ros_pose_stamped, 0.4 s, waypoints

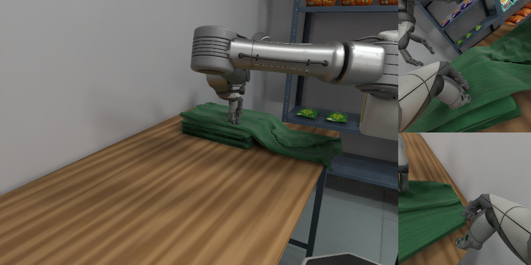R 698 -186 162, 3 2 -100, 82 58 3, 59, tips 13 14 134, 25 88 135, 7 89 136, -11 89 131. L 574 29 78, 0 -4 -100, -10 99 -4, 10, tips 17 -39 134, 24 -66 137, 6 -64 135, -11 -65 131. Base. Camera 31 1051 475, 53 -76 -36, -82 -57 0
right_pose: {position: {x: 0.6977, y: -0.1859, z: 0.1620}, orientation: {x: 0.459, y: 0.888, z: 0.015, w: 0.008}}
right_gripper: {position: 0.0588}
right_thumb: {thumb_x: 0.0125, thumb_y: 0.0137, thumb_z: 0.1343}
right_index: {index_x: 0.0250, index_y: 0.0884, index_z: 0.1354}
right_middle: {middle_x: 0.0068, middle_y: 0.0889, middle_z: 0.1355}
right_ring: {ring_x: -0.0113, ring_y: 0.0893, ring_z: 0.1313}
left_pose: {position: {x: 0.5735, y: 0.0289, z: 0.0784}, orientation: {x: -0.048, y: 0.999, z: -0.021, w: 0.000}}
left_gripper: {position: 0.0095}
left_thumb: {thumb_x: 0.0166, thumb_y: -0.0389, thumb_z: 0.1342}
left_index: {index_x: 0.0244, index_y: -0.0656, index_z: 0.1367}
left_middle: {middle_x: 0.0064, middle_y: -0.0636, middle_z: 0.1353}
left_ring: {ring_x: -0.0112, ring_y: -0.0645, ring_z: 0.1313}
base: {forward: 0.0000, left: 0.0000, turn_left: 0.000}

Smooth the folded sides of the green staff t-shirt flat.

right_pose: {position: {x: 0.6981, y: -0.1857, z: 0.1619}, orientation: {x: 0.459, y: 0.888, z: 0.015, w: 0.008}}
right_gripper: {position: 0.0590}
right_thumb: {thumb_x: 0.0129, thumb_y: 0.0141, thumb_z: 0.1343}
right_index: {index_x: 0.0250, index_y: 0.0886, index_z: 0.1354}
right_middle: {middle_x: 0.0067, middle_y: 0.0891, middle_z: 0.1356}
right_ring: {ring_x: -0.0112, ring_y: 0.0895, ring_z: 0.1314}
left_pose: {position: {x: 0.5729, y: 0.0447, z: 0.0766}, orientation: {x: -0.048, y: 0.999, z: -0.019, w: -0.001}}
left_gripper: {position: 0.0124}
left_thumb: {thumb_x: 0.0154, thumb_y: -0.0344, thumb_z: 0.1349}
left_index: {index_x: 0.0244, index_y: -0.0628, index_z: 0.1347}
left_middle: {middle_x: 0.0068, middle_y: -0.0637, middle_z: 0.1356}
left_ring: {ring_x: -0.0112, ring_y: -0.0646, ring_z: 0.1313}
base: {forward: 0.0002, left: 0.0000, turn_left: 0.000}
